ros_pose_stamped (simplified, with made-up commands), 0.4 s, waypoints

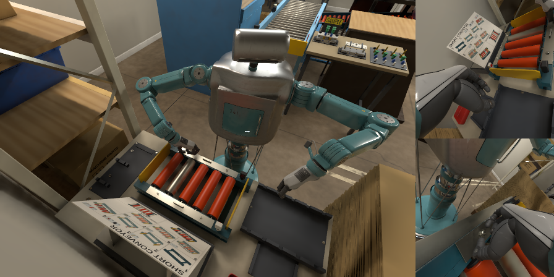R 322 -228 72, 0 1 -100, -18 98 1, 18, tips 17 24 107, 17 70 107, 6 44 74. L 479 241 247, 0 -1 -100, -71 70 -1, 20, tips 15 -29 125, 21 -64 125, 4 -64 125. Base. Camera 897 58 941, -62 -20 -76, -31 95 1
right_pose: {position: {x: 0.3225, y: -0.2285, z: 0.0723}, orientation: {x: -0.090, y: 0.996, z: 0.006, w: 0.002}}
right_gripper: {position: 0.0177}
right_thumb: {thumb_x: 0.0168, thumb_y: 0.0240, thumb_z: 0.1067}
right_index: {index_x: 0.0173, index_y: 0.0698, index_z: 0.1075}
right_middle: {middle_x: 0.0060, middle_y: 0.0436, middle_z: 0.0741}
left_pose: {position: {x: 0.4791, y: 0.2406, z: 0.2473}, orientation: {x: 0.384, y: -0.923, z: 0.004, w: 0.000}}
left_gripper: {position: 0.0200}
left_thumb: {thumb_x: 0.0149, thumb_y: -0.0291, thumb_z: 0.1247}
left_index: {index_x: 0.0213, index_y: -0.0639, index_z: 0.1251}
left_middle: {middle_x: 0.0040, middle_y: -0.0643, middle_z: 0.1254}
base: {forward: 0.0000, left: 0.0000, turn_left: 0.000}

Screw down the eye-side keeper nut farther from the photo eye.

right_pose: {position: {x: 0.3224, y: -0.2285, z: 0.0722}, orientation: {x: -0.089, y: 0.996, z: 0.006, w: 0.002}}
right_gripper: {position: 0.0089}
right_thumb: {thumb_x: 0.0178, thumb_y: 0.0289, thumb_z: 0.1057}
right_index: {index_x: 0.0178, index_y: 0.0617, index_z: 0.1076}
right_middle: {middle_x: 0.0060, middle_y: 0.0436, middle_z: 0.0742}
left_pose: {position: {x: 0.4790, y: 0.2406, z: 0.2473}, orientation: {x: 0.384, y: -0.923, z: 0.004, w: 0.000}}
left_thumb: {thumb_x: 0.0148, thumb_y: -0.0286, thumb_z: 0.1243}
left_index: {index_x: 0.0213, index_y: -0.0638, index_z: 0.1251}
left_middle: {middle_x: 0.0040, middle_y: -0.0642, middle_z: 0.1254}
base: {forward: -0.0002, left: 0.0000, turn_left: 0.000}
